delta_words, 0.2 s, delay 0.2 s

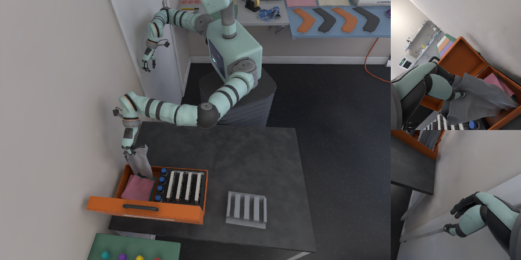R -312 788 1021, 0 100 0, -68 0 -74, 24, tips 13 21 105, 18 57 105, 4 58 105. L -315 759 462, -1 100 -10, 12 10 99, 0, tips 14 -30 106, 18 -42 105, 5 -39 106. Base. Camera 1010, -6 80 59, 100 8 0

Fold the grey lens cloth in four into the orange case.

R right 0 open 1t500500500i500500500m500501500 L left 12 down 11 near 20 tipaway 2 ccw 1t502475490i498514494m499508495 B500500500
